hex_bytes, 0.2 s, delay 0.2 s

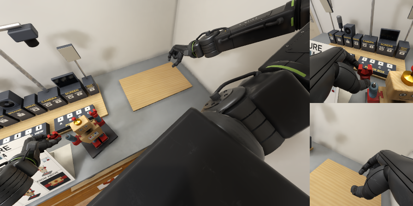R 80 395 486, -38 92 0, -41 -17 89, 17, tips 12 19 104, 12 60 105, 6 37 62, -8 33 55, -18 33 50. L -368 457 138, 25 78 58, 93 -2 -38, 7, tips 13 -26 104, 13 -55 105, 5 -37 56, -8 -35 50, -18 -34 45. Base. Head -43 57. Camera 1530, 0 84 54, 100 0 0

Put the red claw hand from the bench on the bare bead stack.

800800800800800800CAE8008008008008008008008008008008008008008008008208408628378167E2FFF800800800800800800800800800800800800800800800800800800800800
